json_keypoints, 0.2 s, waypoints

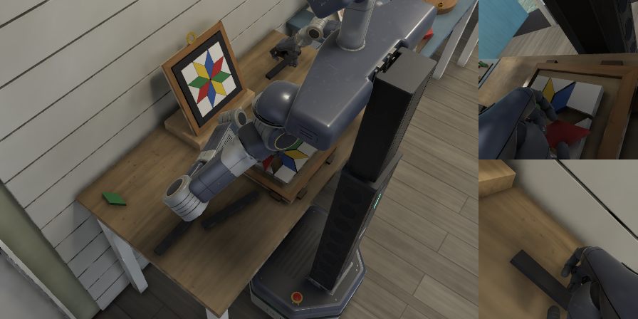R 430 -369 30, -1 1 -100, 100 10 -1, 28, tips 16 17 107, 16 77 108, 6 44 74, -10 40 66, -22 39 59. L 191 69 46, 0 1 -100, 61 79 0, 20, tips 17 -22 107, 17 -70 108, 6 -45 64, -10 -42 58, -22 -41 52. Base. Camera -289 823 1243, 37 -47 -80, -78 -62 0
{"right": {"points": [431.1, -370.1, 150.1, 406.3, -371.6, 30.3, 454.1, -366.9, 30.0], "thumb": [15.7, 17.2, 106.8], "index": [16.3, 76.7, 107.9], "middle": [6.0, 43.7, 74.2], "ring": [-10.1, 40.1, 65.9], "little": [-21.7, 39.1, 59.3]}, "left": {"points": [191.6, 68.6, 165.8, 203.6, 85.3, 45.9, 178.9, 53.2, 45.8], "thumb": [17.0, -21.7, 107.2], "index": [17.1, -69.7, 107.9], "middle": [6.2, -44.7, 63.9], "ring": [-10.4, -41.6, 57.8], "little": [-21.6, -41.4, 52.4]}, "base": [0.0, 0.0, 0.000]}

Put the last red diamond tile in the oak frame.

{"right": {"points": [446.2, -388.5, 141.5, 421.7, -387.6, 21.6, 470.0, -389.4, 21.5], "thumb": [16.6, 17.9, 106.9], "index": [16.3, 76.8, 107.9], "middle": [6.0, 43.8, 73.5], "ring": [-10.1, 40.0, 65.9], "little": [-21.2, 39.5, 58.3]}, "left": {"points": [166.2, 47.1, 159.3, 174.8, 56.4, 39.3, 157.8, 37.7, 39.3], "thumb": [16.7, -25.4, 105.4], "index": [17.1, -65.0, 106.3], "middle": [6.2, -44.8, 63.9], "ring": [-9.6, -41.0, 58.3], "little": [-21.2, -41.4, 52.2]}, "base": [-0.3, 0.0, 0.000]}
